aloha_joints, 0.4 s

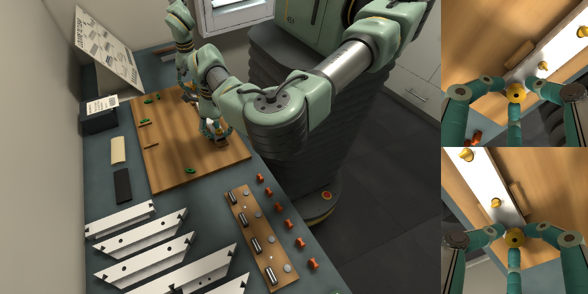R joints 87 50 -104 126 106 -92 163, 391 -219 826, 0 1 -100, 52 -85 -1, 31, tips 0 -23 146, 20 11 146, -21 12 146. L joints 83 22 -97 114 111 -100 -163, 402 48 825, -2 -1 -100, -29 -96 1, 33, tips 0 24 147, 19 -11 146, -23 -14 147. Torso joints 323. Base. Camera 558 547 1368, -20 -61 -77, -91 40 -8
[1.445, 0.387, -1.700, 1.991, 1.944, -1.743, -2.847, 0.23, 0.000, 0.024, 0.147, 0.019, -0.011, 0.146, -0.023, -0.014, 0.147, 1.524, 0.875, -1.818, 2.191, 1.855, -1.606, 2.840, 0.22, 0.000, -0.023, 0.146, 0.020, 0.011, 0.146, -0.021, 0.012, 0.146, 0.323, 0.000, 0.000, 0.000]

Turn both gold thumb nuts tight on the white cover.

[1.456, 0.386, -1.715, 1.995, 1.939, -1.723, -2.728, 0.24, 0.000, 0.025, 0.147, 0.021, -0.012, 0.146, -0.022, -0.013, 0.146, 1.522, 0.870, -1.812, 2.184, 1.872, -1.621, 2.728, 0.23, 0.000, -0.025, 0.146, 0.021, 0.012, 0.146, -0.022, 0.012, 0.146, 0.323, 0.000, 0.000, 0.000]
